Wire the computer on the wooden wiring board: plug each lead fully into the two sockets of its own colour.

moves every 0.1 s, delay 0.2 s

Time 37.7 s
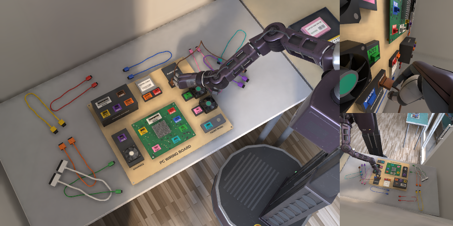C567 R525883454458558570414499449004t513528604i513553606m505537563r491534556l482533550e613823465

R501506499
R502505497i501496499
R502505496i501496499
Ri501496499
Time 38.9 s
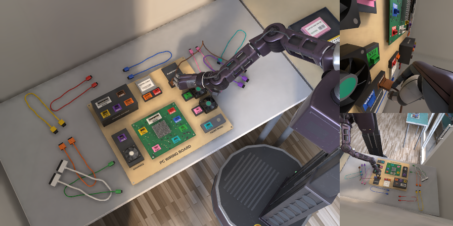C567 R525882453458558570414499449003t513528605i513550605m505537563r491534556l482533550e613823465

hold
Ri501497499
hold
Ri501496499
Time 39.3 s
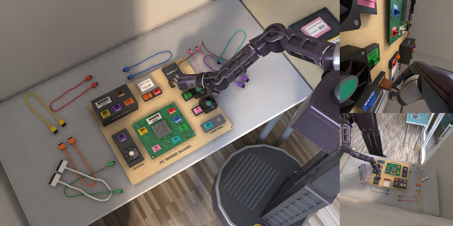C567 R525883453458558570414499449004t513528604i513551606m505537563r491534556l482533550e613823465

hold
R502508501
R502509502i501496499
R502510502
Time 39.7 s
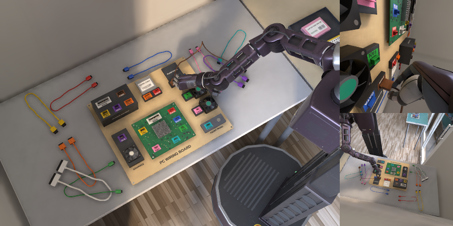C567 R525883453458558570414499449004t513528604i513551606m505537563r491534556l482533550e613823465

hold
hold
R502511502i501495498
R502512502e499501498
R502513502i501494498e498502497
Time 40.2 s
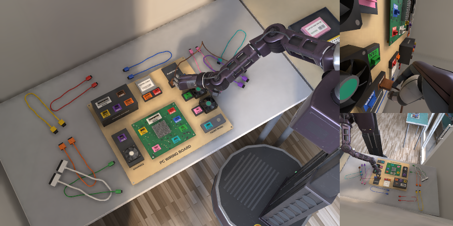C567 R525883453457557570414499449004t513528604i513552606m505537563r491534556l482533550e613824465

Re499502498
hold
R502513502i502493499
hold
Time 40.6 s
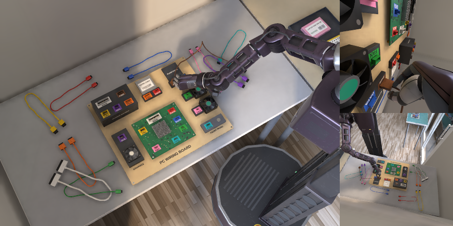C567 R525883453457557570414498449004t513528604i513552605m505537563r491534556l482533550e613823465

hold
R501507501500500498500t500494500i501499499
R500500498500500500500t500492500i501502499
R503492493t500493500i501503499
R506483489i501504499
R506470489i499505500
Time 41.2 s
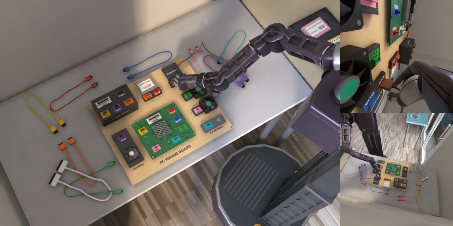C567 R525883453457557570414498448008t513524605i513552605m505537563r491534556l482533550e613824465

R504463492i499504501e497477511
R502468496
R500477498
R500488499
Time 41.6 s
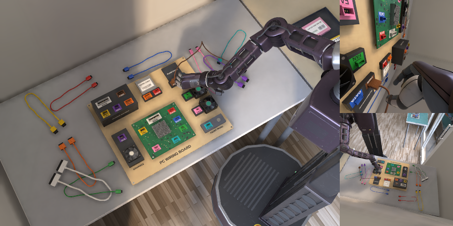C567 R527872449457557570414498449014t513520604i513557605m505537563r491534556l482533550e614818469

hold
hold
hold
B501502503
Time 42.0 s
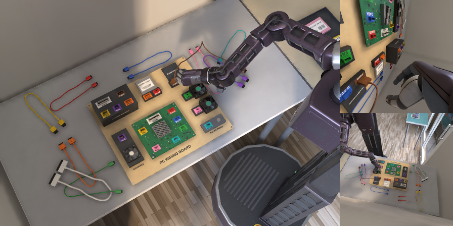C567 R527866449457557570414498448015t513520604i513558605m505537563r491534556l482533550e613814471

B504508511
B508517524
B511525537
B515534549
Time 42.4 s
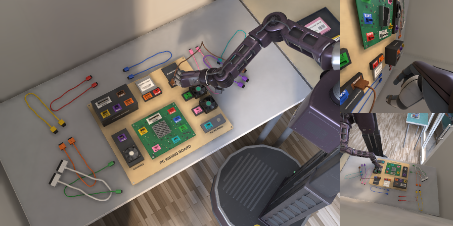C567 R522866444454557568416498446015t513520604i513558605m505537563r491534556l482533550e606814468

B517541558
B519546566
B521550573
B522552576
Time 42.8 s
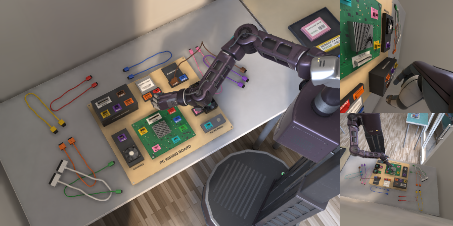C567 R499866418445557561425498434015t513520604i513558605m505537563r491534556l482533550e584814456

B522554577
B521554577
B521551573
B520548569
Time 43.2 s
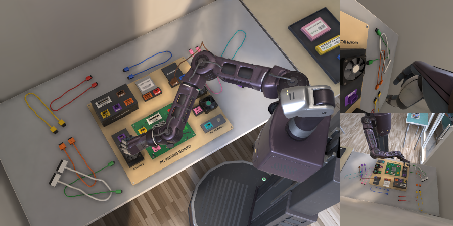C567 R471866371433557547441498419015t513520604i513558605m505537563r491534556l482533550e546814428

B518542561
B515535551
B512528541
B509520530
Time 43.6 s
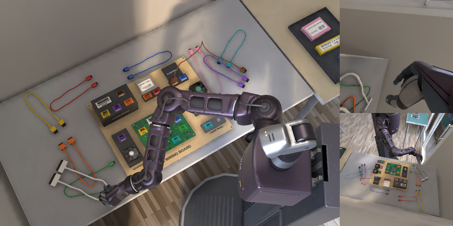C567 R455866321425557532460499409015t513520604i513558605m505537563r491534556l482533550e513814389

B505511516
hold
hold
hold
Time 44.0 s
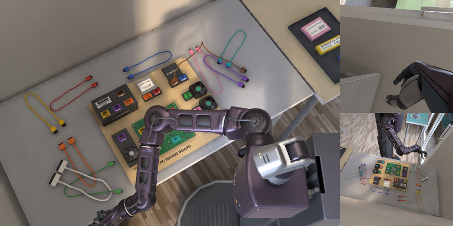C567 R453866307423557528465499406015t513520604i513558605m505537563r491534556l482533550e507814378

hold
hold
hold
hold
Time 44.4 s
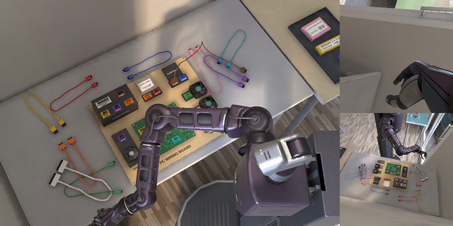C567 R454866308423557528465498406015t513520604i513558605m505537563r491534556l482533550e507814379

hold
R511499510t500497500i500504500
R521499522
R531499534t500497500
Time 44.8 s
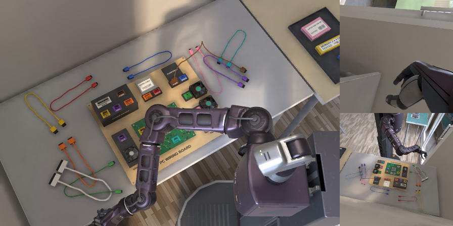C567 R454866308423557528465498406015t513520604i513558605m505537563r491534556l482533550e507814379

R537499541501499501500e517498544
R540498544503497501500e520494546
R541497545505494502500e525492547
R540496544508492503500e529490547
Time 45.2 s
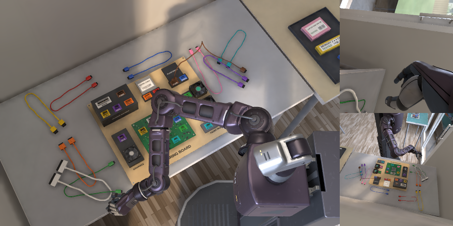C567 R467866323422556527466499406020t512517604i513562605m505537563r491534556l482533550e512814393

R540497544510490504500e532487545
R540497544512489504500
R541496544514488505500
R541496544516486505500e555485544
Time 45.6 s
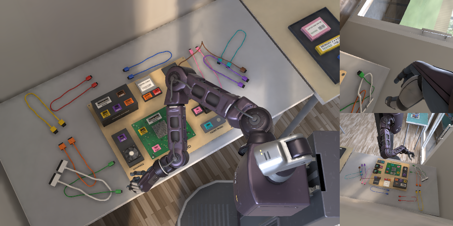C567 R484864342416550523478508403020t512517604i513562605m505537563r491534556l482533550e524810412

R541496545517485506500e568485543
R541497546519483506500e576481537
R540497545520482505500
R540498546521481504500
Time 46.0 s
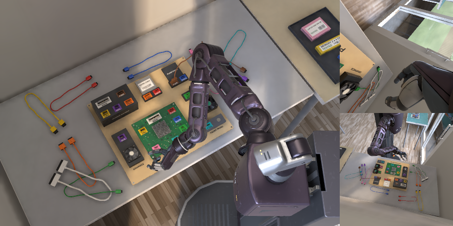C567 R502862363408537514499533405020t512517604i513562605m505537563r491534556l482533550e554802434

R539498545521481504500
R538498545521481503500
R538498546521480502500
R537499545520479501500
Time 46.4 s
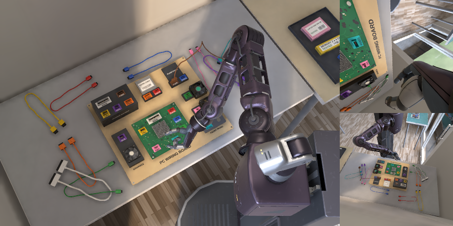C567 R519861382404530497521560422020t512517604i513562605m505537563r491534556l482533550e585788439

R537499544519478499500
R536499544518478498500
R535499543517478497500
R534498543516477495500
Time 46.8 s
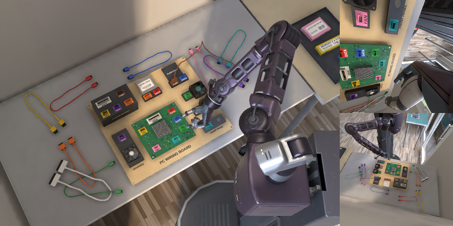C567 R533860398408532479539576448020t512517604i513562605m505537563r491534556l482533550e603779435

R533498543515476494500
R532499543515476493500
R531499543514476492500
R530498541512476491500
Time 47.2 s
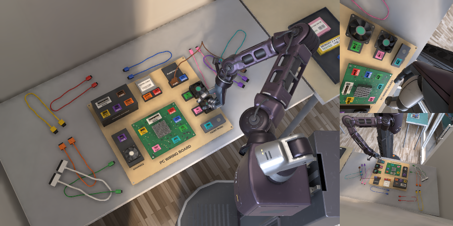C567 R549860416421545458556581482020t512517604i513562605m505537563r491534556l482533550e615773428

R531498541511475490500e495496502
R530499541510475488500e490497505
R530500541509475487500e486498507
R528500539507476486500e482499509
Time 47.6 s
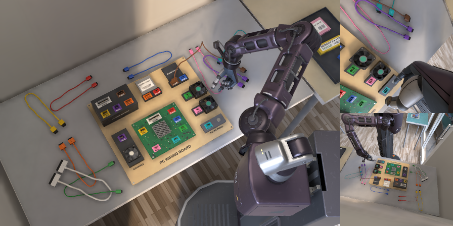C567 R566860435451565442567571522020t512517604i513562605m505537563r491534556l482533550e615769428

R528501539506476485500e480501510
R527503538506477483500e473500512
R526505537505478482500e468501513
R525508535503478481500e465507514
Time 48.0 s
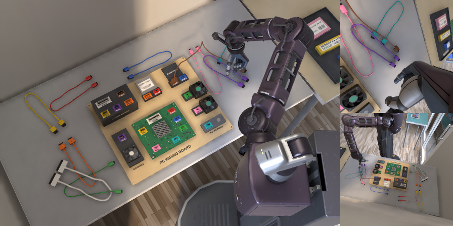C567 R580860452487577437568553551020t512517604i513562605m505537563r491534556l482533550e607768431

R523512534502479479500e462514514
R520520530501480478500e460524514
R517528525501481478500
R511538517500485481500
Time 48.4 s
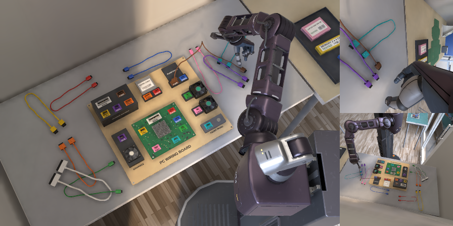C567 R591863465523577440563535569020t512517604i513562605m505537563r491534556l482533550e596770435

R506545510500489484500
R501542504501493491500
R498534500
R498519498
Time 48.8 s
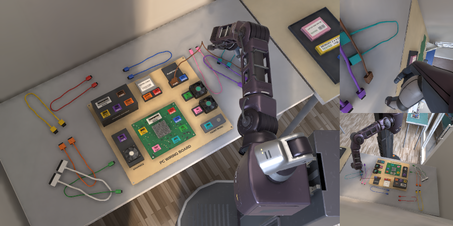C567 R597878473553566447556520580020t512517604i513562605m505537563r491534556l482533550e581786439

hold
hold
R498500498
R498501498500500500500
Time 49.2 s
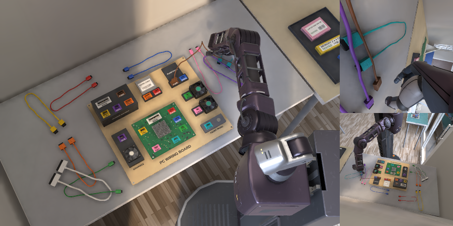C567 R597884473554566448555519581020t512517604i513562605m505537563r491534556l482533550e576794439

R498505499
R498510500
R498516500499500500500
R498519499
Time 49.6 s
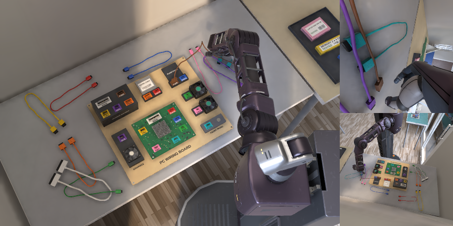C567 R596886473554567448555519581020t512517604i513562605m505537563r491534556l482533550e575795439

R498517498
R499512498
hold
hold
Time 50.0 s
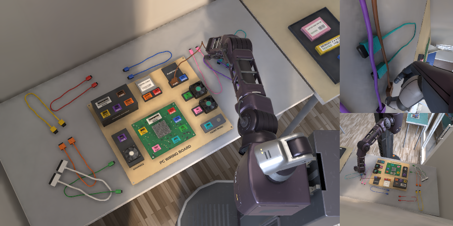C567 R596893473554566447555520581020t512517604i513562605m505537563r491534556l482533550e571803437

hold
Rt500506500i500495500
hold
Ri500495500
Rt500505500i500494500
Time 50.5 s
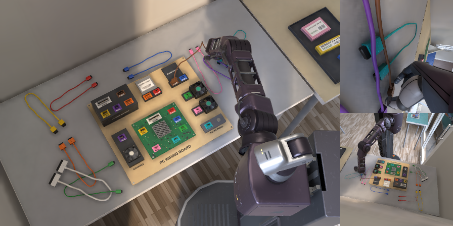C567 R596894473554566448555520581019t513518605i513561605m505537563r491534556l482533550e571805437

Rt500504500
R499500498t500502500
Rt501506498i502492498m501500499r500500499
Rt501514495i503484495m501500497r500500497l500500498
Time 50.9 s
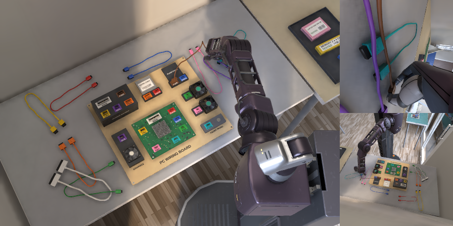C567 R596894473554566448555520581011t513523605i512558606m505536562r491534556l482533550e571805437

Rt502520493i504478492l501500498
R499497498i503480493m500500497
R500493499i503479492m500500497r500500498l501501498
R500488500t501517494i502483494r500500498l500500498
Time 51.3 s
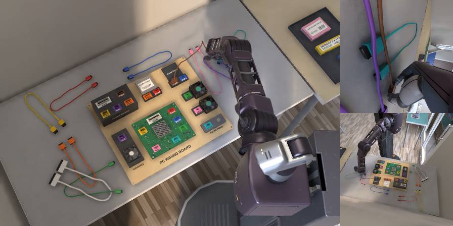C567 R596894473554566448555520581009t513525604i513556605m506536560r491534553l482533548e571805437

R500485499t501511497i502489497m500500497r500500498l500500498
R500489499t500509498i501491498r500500498l500500498
R500495498m500500497r500500498
Rr500500498l500501498
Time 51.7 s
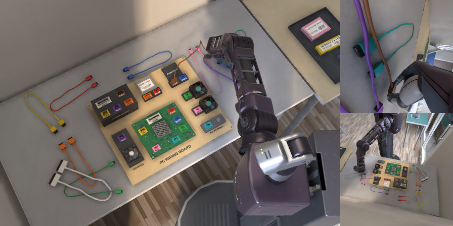C567 R596890473554566448555520581009t513524604i512556605m506537556r492534551l482533546e573800438

Rm500500498r500501498
hold
hold
Rt501509497m500501499r500501499l500501499
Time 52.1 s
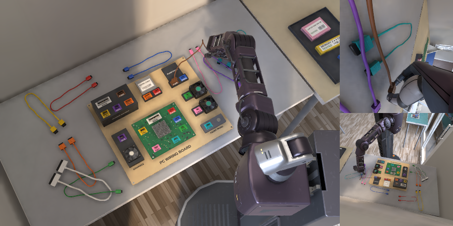C567 R596889473554566448555520581010t512524604i512556605m506537554r492534549l482534544e573800438

R499499499
hold
hold
hold
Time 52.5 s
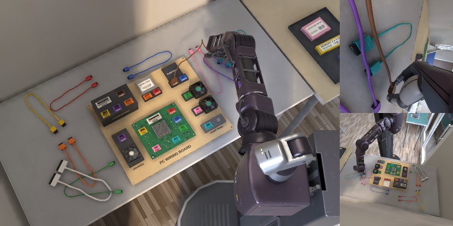C567 R596889473554566448555520581010t513524604i512556605m506537553r492535548l482535543e573800438

R499489498t501509498r500501499
R499477498
R500467498
R501460499
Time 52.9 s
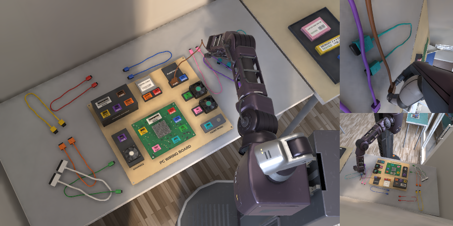C567 R596888473554566448555520581010t513524604i512556605m506538553r492535547l482535543e574798438

R500458499t501511497i502490497
R500459499t501513497i502488497
R500467498t501515496i502486496
R500476499t502517495i503484495
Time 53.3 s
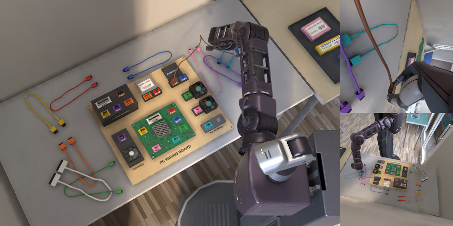C567 R596873473554566448554520581010t513524604i512556605m506538553r492536547l482535543e582785439

R499488499t501514496i502485495
Rt501508498i501490498
R499499499
Rt501509498
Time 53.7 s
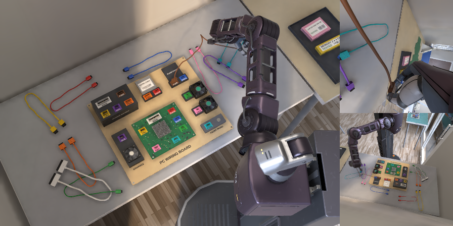C567 R596862473554566448555520581010t513524604i513556605m506538553r492536547l482535543e586777438

Ri502490497
hold
hold
hold
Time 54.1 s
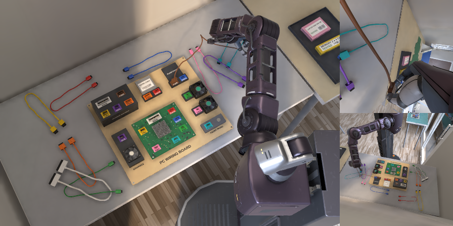C567 R596862473554566448555520581010t513524604i512556606m506537553r492536547l482535543e586777438

B504501506
B512504519
B522508535
B530512550
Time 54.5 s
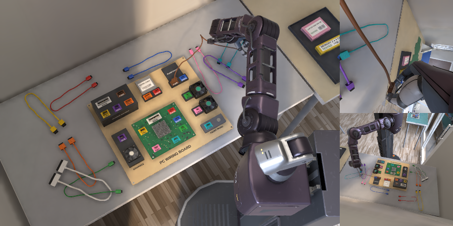C567 R595862473554566448554520582010t513523605i513555605m506537553r492536547l482535543e585777438

B536515560
B541517568
B543518571
B542518570
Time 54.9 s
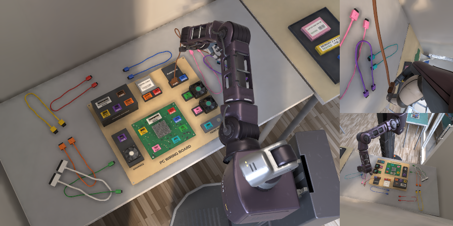C567 R562862467561566456543520588010t513523605i513555605m506537553r492536547l482535543e558777431

B540517566
B535514558
B528511546
B519508532
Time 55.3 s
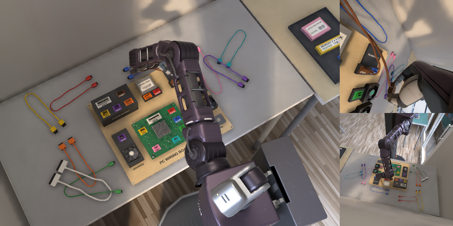C567 R510862446569566471521520596010t513523605i513555605m506537553r492536547l482535543e511777408

B509504516
hold
Rt501510497
hold
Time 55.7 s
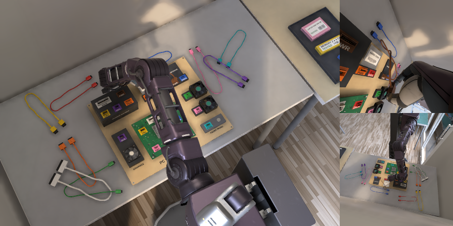C567 R493862435572566477514520597010t513523605i513555605m506537553r492536547l482535543e500778401

Ri501491498
hold
hold
hold
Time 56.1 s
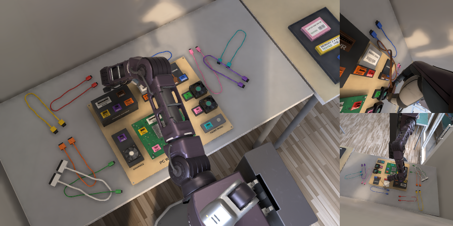C567 R494862436571566476514520597010t513524604i513556605m506537553r492536547l482535543e501777401

R500488499502501500500
R499478498506503500500e501485498
R497481497514506501500e495487496
R494490496522509502500e484494493
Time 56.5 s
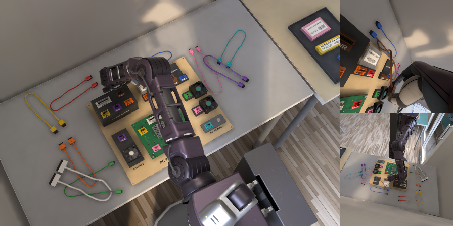C567 R494859436571567477515518597010t514524604i513556606m506537553r492536547l482535543e501774401

R490497496526510505500e478498491
R488499496526509507500e477499490
R486499495526507510500e481499491
R486499494525506512500e482499491
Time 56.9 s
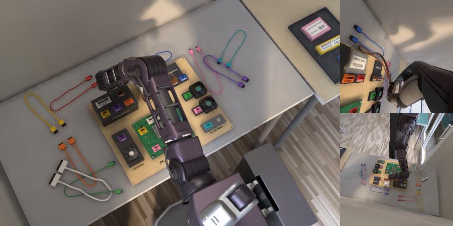C567 R491856436566574488525493597010t514524604i513556606m506537553r492536547l482535543e496772398

R486498494524506515500e484498491
R485499495522505517500e486499492
R484499495521505519500e488497492
R485498495519505521500e487495491
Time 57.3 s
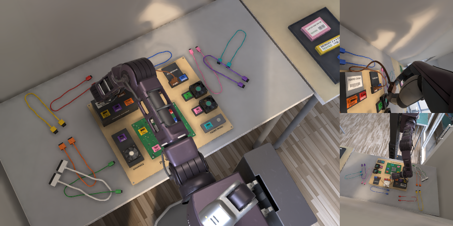C567 R484856434550585514540463584010t514524604i513556606m506537553r492536547l482535543e488770393

R486499495518504523500e487494490
R487499495516504524500t500508498i501490497e487493489
R488499496514505525500e487492488
R489499496513506525500e491494491
